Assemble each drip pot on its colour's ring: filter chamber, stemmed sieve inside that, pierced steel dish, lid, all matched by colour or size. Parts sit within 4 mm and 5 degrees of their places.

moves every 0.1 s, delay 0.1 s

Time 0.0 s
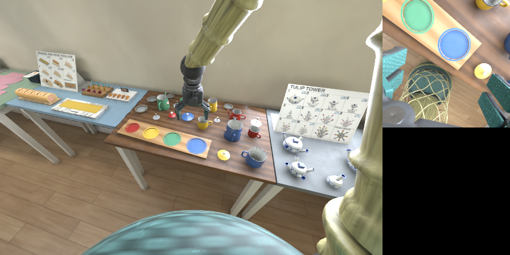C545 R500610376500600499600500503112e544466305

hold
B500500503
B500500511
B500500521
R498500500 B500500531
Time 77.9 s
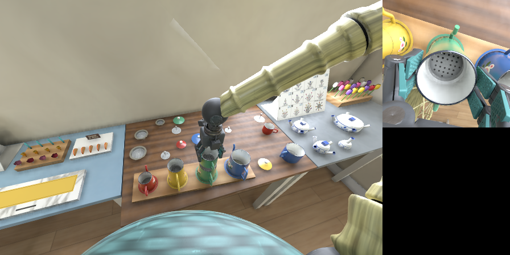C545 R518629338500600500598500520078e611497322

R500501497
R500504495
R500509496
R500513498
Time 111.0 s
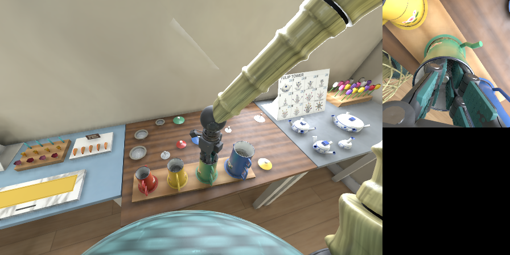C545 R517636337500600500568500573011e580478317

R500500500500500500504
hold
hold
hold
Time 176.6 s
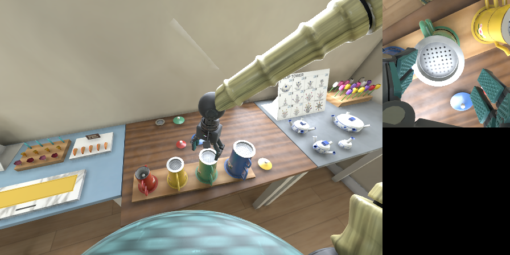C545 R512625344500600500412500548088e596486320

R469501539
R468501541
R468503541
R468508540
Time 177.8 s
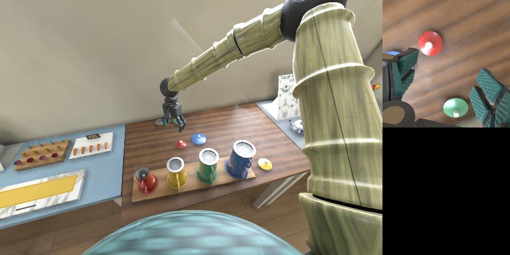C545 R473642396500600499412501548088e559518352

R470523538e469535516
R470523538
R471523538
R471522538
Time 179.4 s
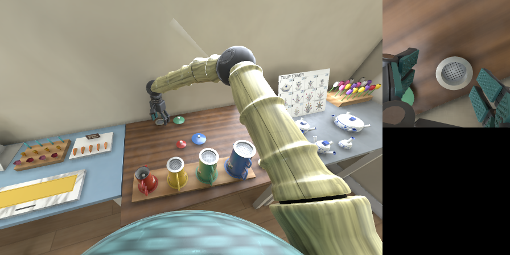C545 R449660426500600499413500550088e533546361

R500500500500509500500
R500500500500513500500
R500500500500517500500
R500499500500518500500
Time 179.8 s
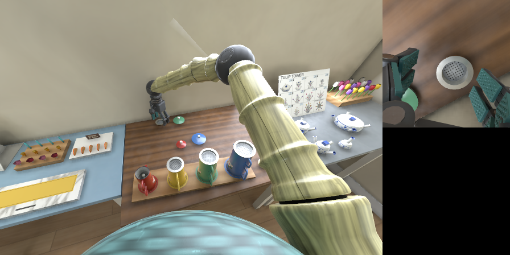C545 R449660426500600499422501563088e532545361

R500499500500518500500
R500500500500518500500
R500500500500518500500
R500499500500518500500e497496498
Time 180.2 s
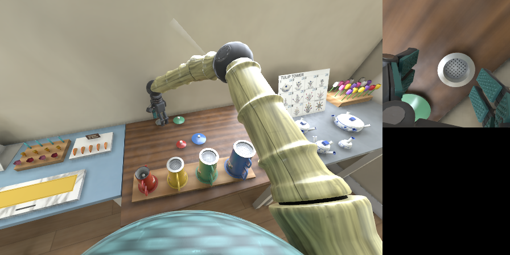C545 R449660426500600499443501582088e529542360

R500499500500518500500
R500500499500518500500
R500500499500518500500
R500500500500518500500
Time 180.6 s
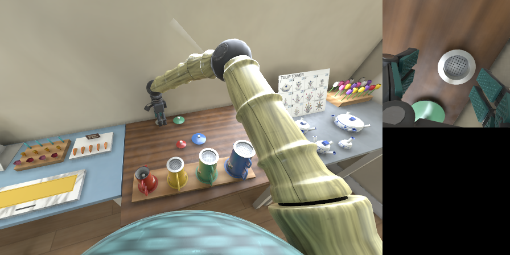C545 R449660426499600499468501595088e527540359

R500499500501518500500e496497499
R500499500501519500500
R500500500500519500500
R500500500500518500500
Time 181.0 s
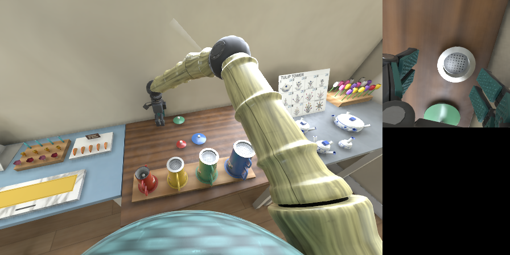C545 R449659426499600500497500600088e525539358

R499500500500518500500
R499500501500518500500
R499501502500518500500
R498501502500518500500
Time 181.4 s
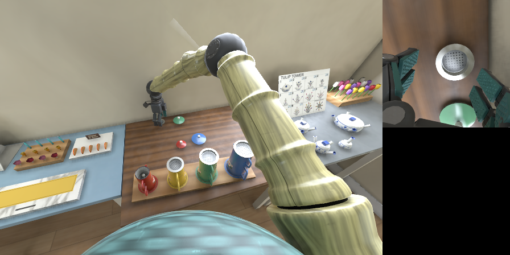C545 R449660427499600500525500597088e522537357

R498501502500518500500
R497502502500518500500
R497502503500518500500
R498502503500517500500
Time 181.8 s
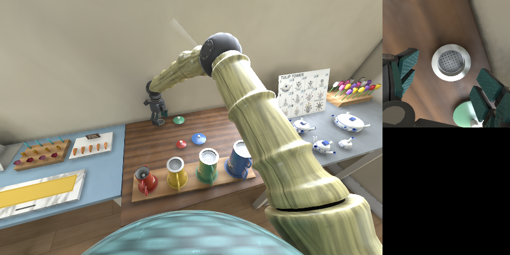C545 R448661428499600500551501586088e518537355

R498502502501516500500
R498502502501514500500
R498501502500511500500
R499501501500507500500
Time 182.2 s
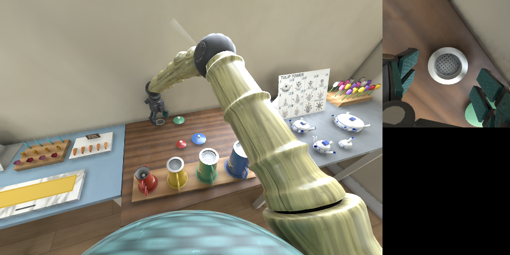C545 R447662429500600500570500572088e514537354

R500500500500503500500
hold
hold
hold
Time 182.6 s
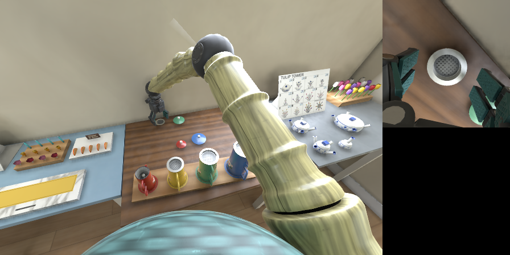C545 R447662429500600500573500568088e514537354

R499502501500501500494
R498504502
R498508502e501509503
R499511501
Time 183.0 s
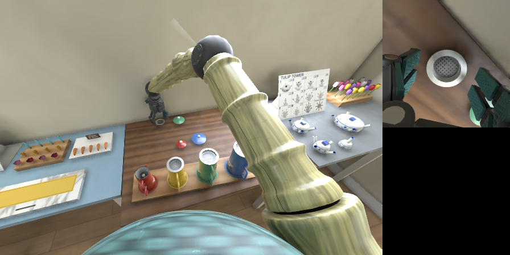C545 R446663430500600500573500568082e514540355

R500509501
R500506500
hold
hold
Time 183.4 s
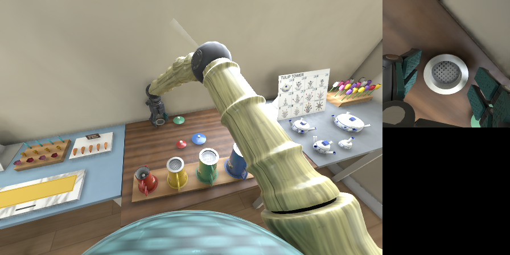C545 R446667430500600500573500568082e513542356

R500499500500500500460
R500500500500500500460
R500500500500500500460
R500500500500500500460
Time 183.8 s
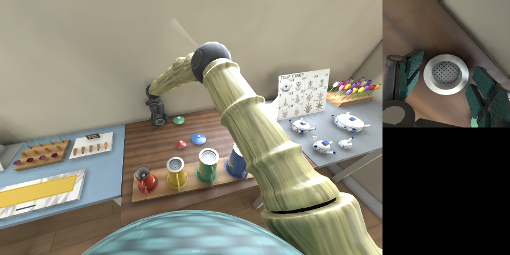C545 R446667430500600500573500568062e513542356

R500500500500500500490
R500500500500500500490
R500500499500500500490
hold
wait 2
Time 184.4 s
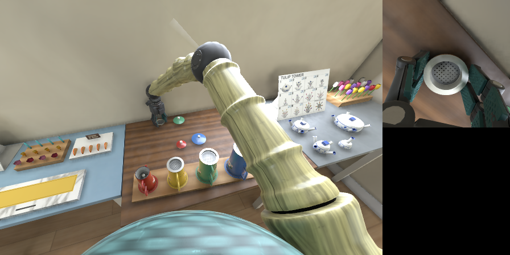C545 R446667430500600500573500568061e513542356

hold
R500497500
R500492499
R500481496500498500500
R500471491500495500500
R501462483500491500500
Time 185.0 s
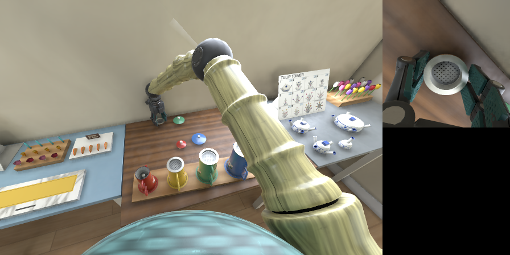C545 R446661429500600500572500570061e515535354

R501457476500487500500
R500455471499485500500
R500457468499483499500e518462487
R501462467499482499500e519466487
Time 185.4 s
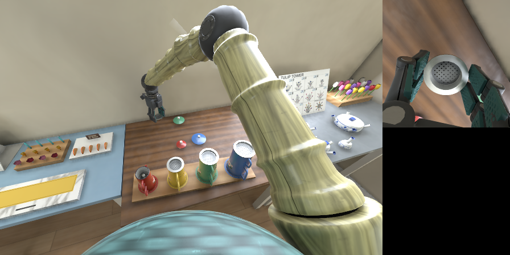C545 R446643418499600501556500583061e521517348

R501469467499482500500
R500481466499481500500
R500491466499481500500
R500497466499482499500
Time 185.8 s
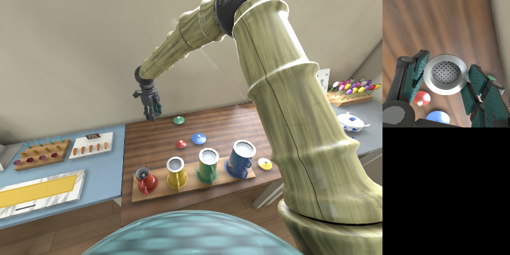C545 R446631403499600501531499595061e527505342

R500499466499482499500
R500500466499482500500
R500500466499482500500e512493498
R501500467499481500500
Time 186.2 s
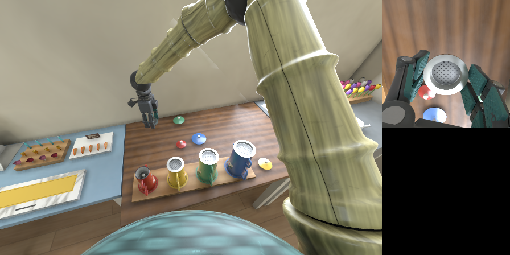C545 R446631388500600500503500600061e531500340

R501500467499481500500
R500500466500482500500
R500500465500482500500
R500500466499482500500
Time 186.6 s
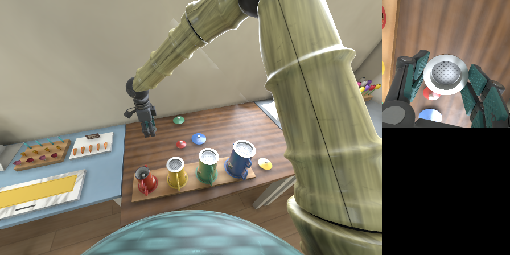C545 R446631373500600500474499597061e533496337

R500500467499482500500
R501500467500482500500e505496498
R501500466500482500500
R500500466499482499500
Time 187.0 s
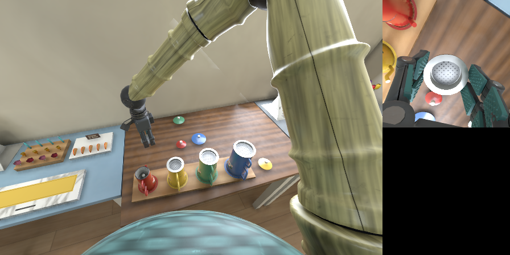C545 R447631358499600501448499586061e535494336

R500500466499482499500
R500500466499482500500
R500500466499482500500
R500500466500482500500e501499499
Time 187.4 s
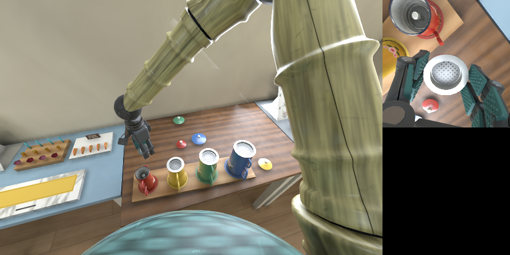C545 R447631343500600500427500568061e535492334

R500500467500482500500e501500499
R500501468499482500500
R500501469499483500500
R501502475499487500500
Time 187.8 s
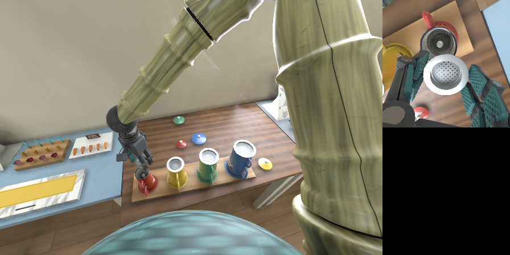C545 R446631328500600500411500545061e534491333

R500502481500490500500
R500502489500494500500
R500501495
hold
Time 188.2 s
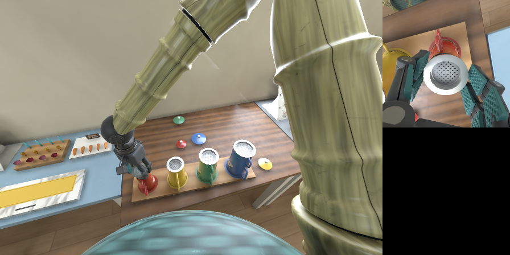C545 R447631321500600500406500533061e533491333

hold
hold
R501502503
R502505505
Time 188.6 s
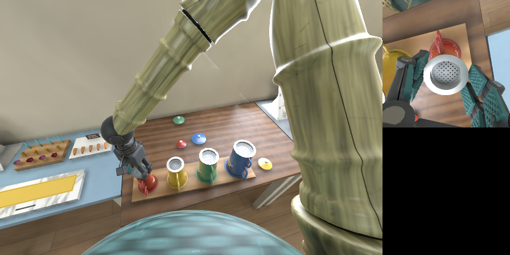C545 R447632321500600500406500533061e533491333

R502511504
R501514501
R500512500
R500507500
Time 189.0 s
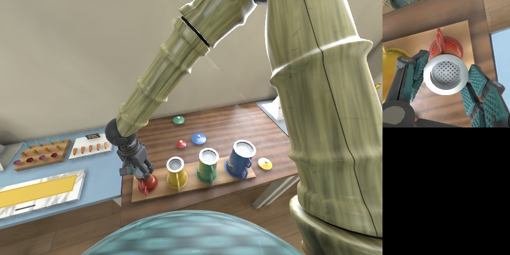C545 R447636322500600500406500533061e530493334

R500503500
hold
hold
R500500500500499500515
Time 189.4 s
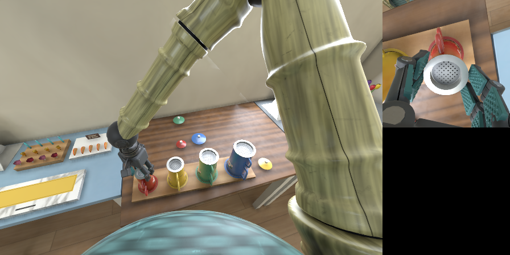C545 R447638323500600500406500533061e530493334

hold
hold
hold
hold
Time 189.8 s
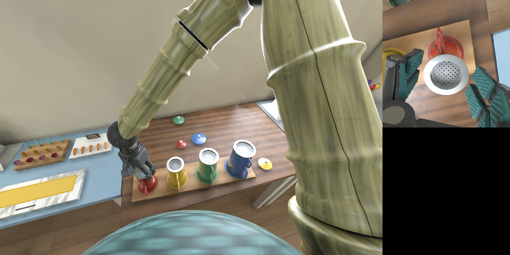C545 R447638323500600500405500532076e530494334

hold
hold
R500496500
R500492501500500500480e507499502
R503486505
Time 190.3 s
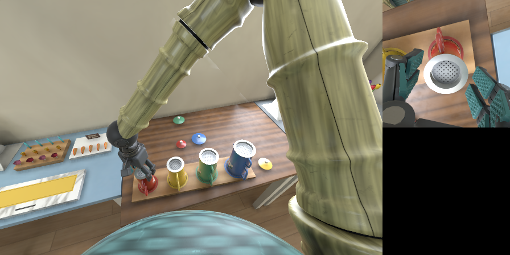C545 R447636323500600500405500532071e532493335

R507482511
R513486521
R518493530
R522498538
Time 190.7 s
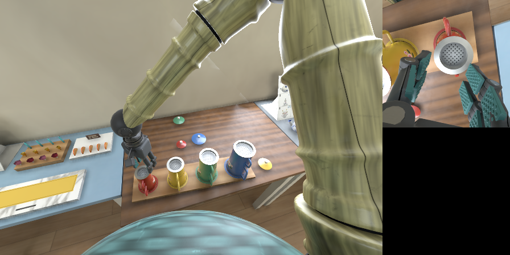C545 R453631332499600500405500532056e542493336

R525500542e534512511
R526502543500500499500e534514512
R526504544e530513510
R526510543e525514510
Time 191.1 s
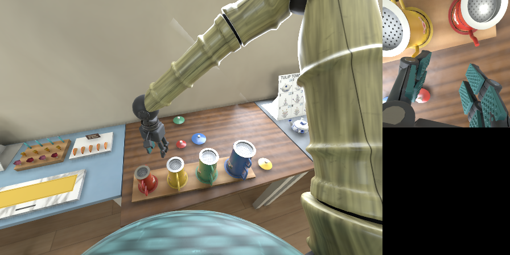C545 R464631351500600499405500532056e557499341

R525517542e521517511
R524524539e516521513
R522528537e512523513
R521531536e510524514
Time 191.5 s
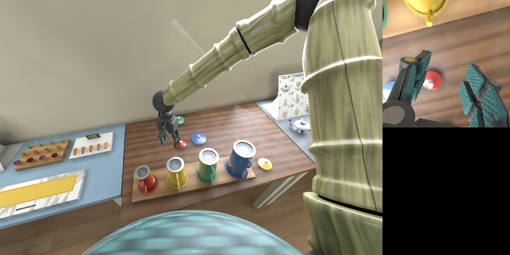C545 R475641368500600499405500532056e566508347

R520531535e509525513
R517528530e507522511
R514523523e505519509
R508513514
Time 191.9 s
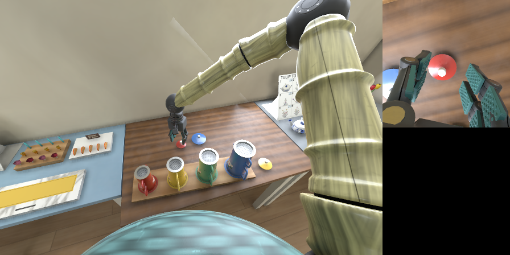C545 R483654381500600499405500532056e570519352

R504506507
hold
R500500500
hold
hold
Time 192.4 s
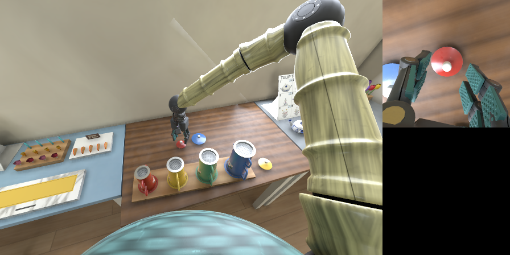C545 R484655383500600500405500533056e570520352

hold
hold
R499500499
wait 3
R499502499501500500476
